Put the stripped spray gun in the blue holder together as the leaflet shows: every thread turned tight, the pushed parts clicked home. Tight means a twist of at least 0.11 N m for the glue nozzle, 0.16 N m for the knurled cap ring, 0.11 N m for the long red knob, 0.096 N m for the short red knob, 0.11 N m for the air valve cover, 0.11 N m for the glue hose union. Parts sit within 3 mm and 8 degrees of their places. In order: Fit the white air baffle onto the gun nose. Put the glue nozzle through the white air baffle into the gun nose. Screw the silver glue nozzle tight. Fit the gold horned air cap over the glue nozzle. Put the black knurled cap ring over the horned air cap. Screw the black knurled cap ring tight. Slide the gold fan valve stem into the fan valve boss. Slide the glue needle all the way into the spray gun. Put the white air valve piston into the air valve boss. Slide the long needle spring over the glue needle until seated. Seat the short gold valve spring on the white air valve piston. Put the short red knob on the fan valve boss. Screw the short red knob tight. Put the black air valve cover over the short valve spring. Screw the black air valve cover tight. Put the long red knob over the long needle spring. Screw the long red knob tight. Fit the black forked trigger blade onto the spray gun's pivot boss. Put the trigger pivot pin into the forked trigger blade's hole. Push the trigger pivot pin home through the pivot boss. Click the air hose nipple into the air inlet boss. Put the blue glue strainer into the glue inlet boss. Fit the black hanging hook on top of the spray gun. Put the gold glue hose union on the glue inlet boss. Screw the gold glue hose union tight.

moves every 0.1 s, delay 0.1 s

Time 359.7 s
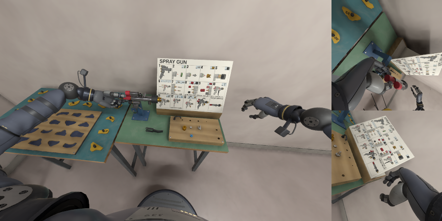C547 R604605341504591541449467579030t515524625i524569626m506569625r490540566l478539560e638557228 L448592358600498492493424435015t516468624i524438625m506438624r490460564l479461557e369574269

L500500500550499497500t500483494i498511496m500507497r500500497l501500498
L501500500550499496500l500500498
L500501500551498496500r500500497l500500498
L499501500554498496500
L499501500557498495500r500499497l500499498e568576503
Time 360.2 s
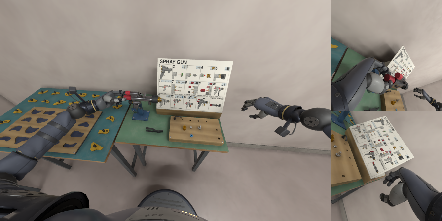C547 R605605341504591541449467579030t515524625i524569626m506569625r490540566l478539559e638557228 L448592357600499492492499400014t516468624i524438625m506438624r490460560l479460554e376595261

L499501501559498495500
L499501501559498495500e563534534
L499501501558499495500t500483494i499510497r500499498l500499498
L499501501558499495500
L499501501558499495500
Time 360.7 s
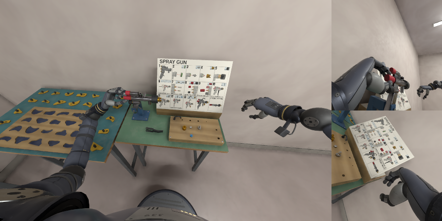C547 R604605341504591541449467580030t515524625i524569626m506569625r490540566l478539559e638557228 L448593357600499493498588453014t515468624i524439625m506438624r490459557l478459552e409620273

L499500501553499496500r499499499l500499500
L499500501532499498500
L499499501511500499500
hold
Lt499487496i498509498m500506498r500499500
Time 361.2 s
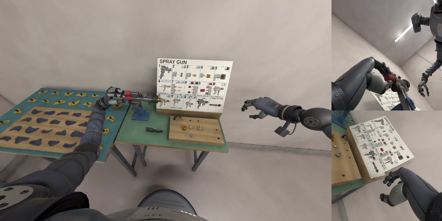C547 R604605341504591541449467579030t515524625i524569626m506569625r490540566l478539559e638557228 L448593358600498493503599513014t515468624i525439625m506438625r490458556l478458551e419612293

L499500500t499490497i498506498m500504498
Lt500497499i499502499m500501499r500500499
Lt500501500i500499500m500499500r500501500
Lt500502500i501498500m500498500
Lt500504500i501497500m500497500
L499500500i500497500m500497500
Lt500504500
Lt500504501
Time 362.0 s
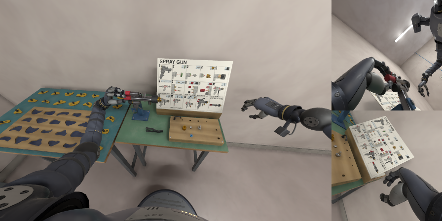C547 R604605341504591541449467579030t515524625i524569626m506569625r490540566l478539559e638557228 L447593358600498493503599513021t516470623i525435625m506434625r490458556l478458551e419612293

L500500500494500501500i500498500r500500501l500501501e495503494
L500500500473500502500t500501501m500499500r500502503l500500503
L500500499453501503500i499498500r500501506l501502505
L500500498444501503500e484526446
L500499498442501503500t500501500
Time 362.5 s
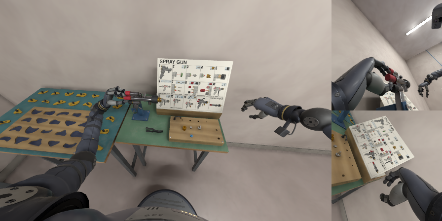C547 R604605341504591541449467580030t515524625i524569626m506569625r490540566l478539560e638557227 L447593358600499493499597475025t515473624i524433625m506433625r490460559l478459554e415618282

L499499499442500503500
L500499500442500504500r500500502l500500501e443479459
L500499500441500504500l500500502
L500499499442500503500r500500502l500501502
L501499500443500503500r500500502l501501502e436421503
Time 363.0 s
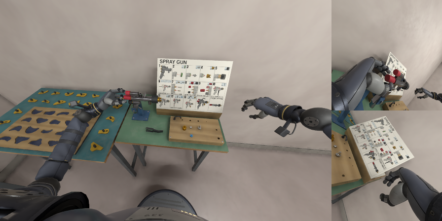C547 R604605341504591541449467579030t515524625i524569626m506569625r490540566l478539559e638557228 L447593358600499492492522403027t515474624i524432625m506433625r490459563l478460557e390612260

L501499500444501504500t500496500i500505500m500503500r500500502
L499499501445501504500t500495500m500504500
L498500501445500504500i500506500
L498500501444500505500t500496500i500506500m500504500
L499500500448501505500t500496500i500506500m500499500
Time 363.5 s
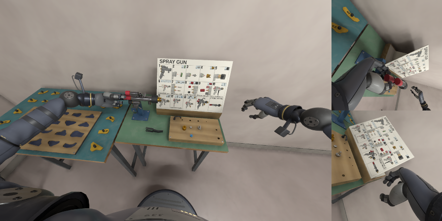C547 R604605341504591541449467580030t515524625i524569626m506569625r490540566l478539560e638557228 L447592358600497493493419441019t515470624i524437626m506436625r490459566l479461559e370575272

L500500500486500502500t501496499i499502499m500501500
L500500500530500498500t502487496i498506497m500505498r500500498l500500498
L500500498551500496500t504478492i498509496m499510496r500500497
L500500498555499496500t502476491i498511496l501500497
L501500500555499496500i498514496m500510496r500500497
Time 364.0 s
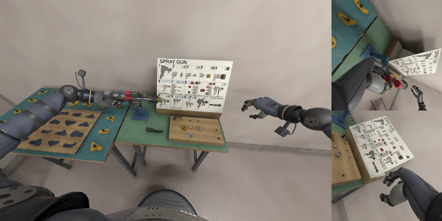C547 R604605341504591541449467579030t515524625i524569626m506569625r490540566l478539560e638557228 L448592358600498492492433426014t517467624i524438626m506438624r490460564l479461557e369579266

L500500500555498496500t500479492i498514495m500510496r500500497l501499497
L499501500557497496500
L499501500558497496500t500478492r500500497l500500498
L499501500558498495500l500500498e572562513
L499501501558498495500
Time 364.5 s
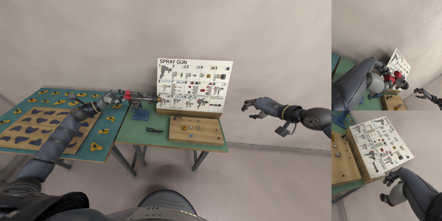C547 R604605341504591541449467579030t515524625i524569626m506569625r490540566l478539560e638557228 L448592357600499492492521402014t516467624i524439625m506438625r490460560l479460554e389611260

L499501501558498495500r500499498l500499498
L499501501558499495500t500479492i498512496m500509496
L499501501558499496500t500490497i499506498m500505498l500500499e530485556
L499501502558499496500t500501500i500499500m499500500r500501501l500501501
L499500501527499498500t500502500i500499500m500499500
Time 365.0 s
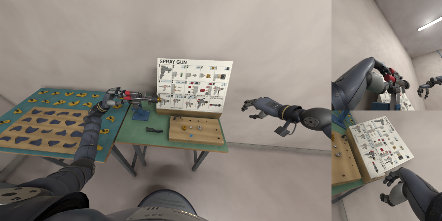C547 R604605341504591541449467580030t515524625i524569626m506569625r490540566l478539560e638557228 L448593357600499493499597474014t516468624i524439625m506438625r490459557l479460552e417619282

L499500500480500501500t499503500i500498500m500497500
L499500499451501504500t498504500i500497500m500496500e479522451
L499499499443501504500t499505500i500497500m500496500
L499500499441500503500t501504500m500499500
L499500500441500503500i500497500e447488453
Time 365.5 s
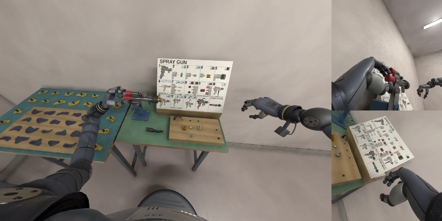C547 R605605341504591541449467579030t515524625i524569626m506569625r490540566l478539560e638557228 L448593358600499492496584446022t515472624i524436625m506434625r490460559l479461553e412621274

L499499500441500503500i500498500r500500501
L499499499441500504500m500499500r500500503l500500503
L500499499442500504500t499500500r500500504e430425495
L501500500443501504500r500501503l501501503
L500500501445500504500t499497501i500505500m501504501r500500505l501500505
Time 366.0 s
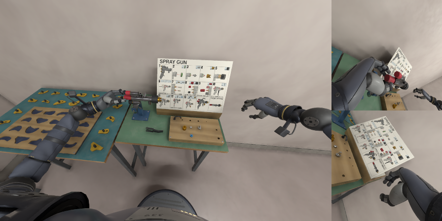C547 R605605341504591541449467579030t515524625i524569626m506569625r490540566l478539560e638557228 L448592357600498492492490401026t516474624i524433625m506433625r490460561l478461555e379600260

L498500501446500504500
L497500500446500504500t500496500i500506500m500505500
L498500500445501505500t500495500i500506500m500506500
L499502499460501504500t500495500i500506500m499509499
L500500499505500500500t500498499i499502499m500502499
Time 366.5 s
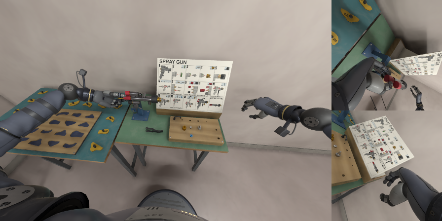C547 R604605341504591541449467580030t515524625i524569626m506569625r490540566l478539560e638557227 L447592358600497493495410458018t515470624i524438626m507437626r491460566l479461560e371575273

L501499499541500497500t502488496i499505497m499505496r500499498l500500498
L501499498553499497500t503479492i498509496m499508495r500500497
L501499499554499496500t502476491i498513496m499511495l500500497
L501500500554499496500t501478492i497514495r500500497
L500500500554498496500r500500497l501500497
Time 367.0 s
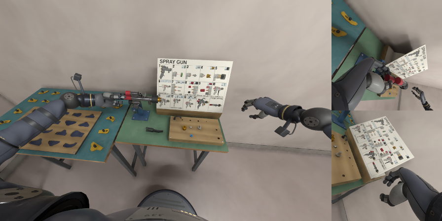C547 R604605341504591541449467579030t515524625i524569626m506569625r490540566l478539560e638557228 L448592358600498492492447415014t516467624i524439625m506438625r491460564l479461558e370581265

L499500500555498496500
L499501500557498496500t501478492r499500497l501499498e568575502
L499501500558498495500l500500498
L499502501558499495500t501478492r500499497l500500498
L499502501558499496500e551513544
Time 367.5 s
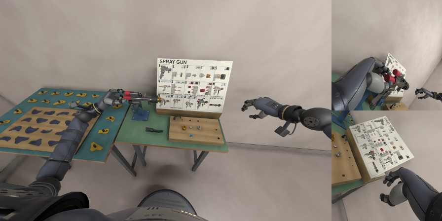C547 R604605341504591541449467579030t515524625i524569626m506569625r490540566l478539559e638557228 L447593357600499492494548412014t515468624i524440625m506439625r490460560l479460554e398618263

L499501501558499496500r500499498l500499498
L499501501558499496500
L499501502555499496500
L499500501536499497500t500479492r500499499l500499499
L499500501513500499500
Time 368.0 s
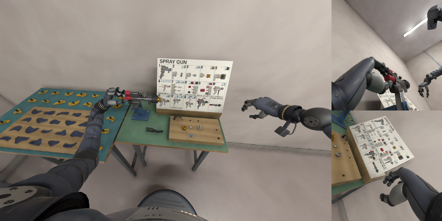C547 R604605341504591541449467579030t515524625i524569626m506569625r490540566l478539560e638557228 L448593358600498493502600501014t516468624i524439625m506439626r490459557l479459552e419615290

hold
Lr499498499
Lt499483494i498511496m500509496r499499500
Lt500493498i499504499m500503499r499500500
Lt500501500i500499500m500499500r501501500
Lt500502500i500498500m500498500r501501500
Lt500503500i500497500m500497500
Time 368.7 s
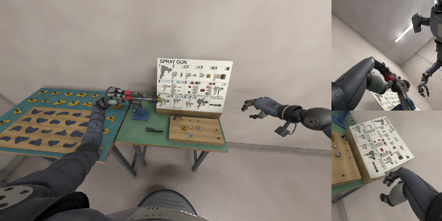C547 R604605341504591541449467579030t515524625i524569626m506569625r490540566l478539560e638557228 L448593358600498493503599512015t516468624i524438626m506438626r490458556l478459551e420612293

Lt500505500i500496500m500496500
Lt499507501i500495500m500496500r500500503l500501501
Lt498508501r500501504l500502505
L500500500498500501500t498504501i500505500m500505499r499501509l501502508
L500500499481500502500i500506500l501501507e492512480
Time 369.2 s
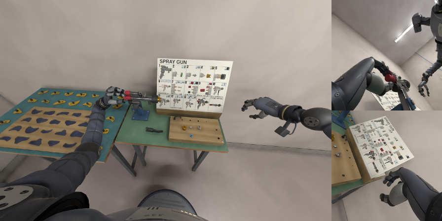C547 R604605341504591541449467579030t515524625i524569626m506569625r490540566l478539560e638557228 L447593358600498493503599512026t516474624i524432626m506433626r491459559l478460553e420612293

L500500499462501503500t500499500i500506500m500506500
L500500498452501502500i500502499m500505500r500500502
L500500499454500502500t501494499i499504499m500502499e478517453
L500500500487500500500t501486497i499507498m500505497r500500498l500500498
L500501500526499498500t502479494i498511497m500509495r500500497
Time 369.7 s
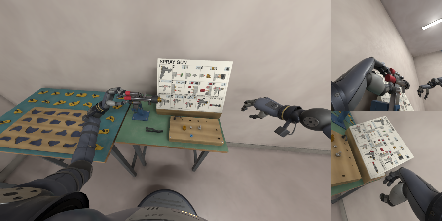C547 R604605341504591541449467579030t515524625i524569626m506569625r490540566l478539560e638557228 L447593358600499493498587451020t515473624i524438625m506438626r490460566l479461560e412621276

L501501502546499497500t502480493i498511496m500511495l501500497
L501501501548499497500t501480493i498513496m500512495r500500497
L500500500532500497500r500500497l501499497
L500500500512500499500
Lt499482494i498511496m499510496r500500497l500500498
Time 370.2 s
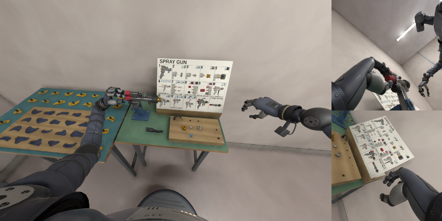C547 R604605341504591541449467580030t515524625i524569626m506569625r490540566l478539560e638557227 L447593357600497493504599512014t517468623i524440625m507439625r490460561l479460555e420612293

L500500500t499485496i498509497m499508497l500500498
Lt499488496i498507497m499507497
Lt500495499i499503499m500503499r500500501l500499500
Lt501500500i500499500m501499500l500500501
Lt501502500i500498500m501498500
Lt500503500i500497500m501497500
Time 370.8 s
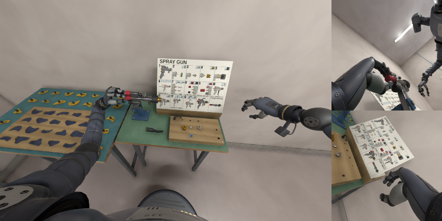C547 R605605341504591541449467579030t515524625i524569626m506569625r490540566l478539560e638557228 L447593358600498493503599513017t516470624i524438626m506437626r490460560l479460554e420612293

Lt500504500i500496500m500496500
Lt500503500
Lt500501500i500496500m500497500r500500502l501500502
L500500500497500500500i500497500
L500500500478501502500t499500500r500500502l500500502e492514478
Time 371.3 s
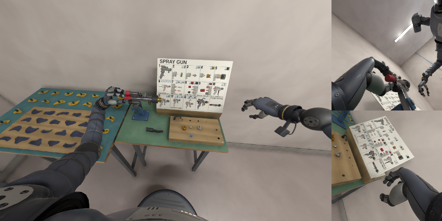C547 R604605341504591541449467579030t515524625i524569626m506569625r490540566l478539560e638557228 L447593358600498493503599512026t517474624i524433626m507433626r490460561l479460555e420612293

L500500499455501503500r500500502l500500502
L500499498444501503500r500500502
L500499498441501503500t499498501i499504500m499504500r500500503l500501503e466512443
L500499499441500503500t500497501i499506500m499506500
L499499500441500503500t500496501m500506500
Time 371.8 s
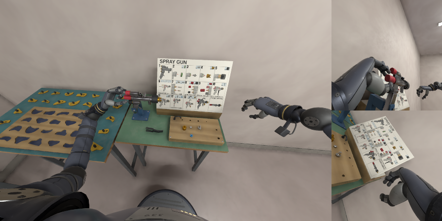C547 R604605341504591541449467579030t515524625i524569626m506569625r490540566l478539560e638557228 L447593358600499492495572431024t515473624i524434626m506434626r490460565l479461559e409621272

L500499500441500504500t500495500i500506500m500506500e432457471
L500499499446500503500i500506500m500501500
L500500499485499500500t501495498i500502499m500503498
L501501500531499498500t502486496i499505498m500508496r500499498l501500498e538535505
L501501500553499497500t502479493i498510496m499513494r500500497
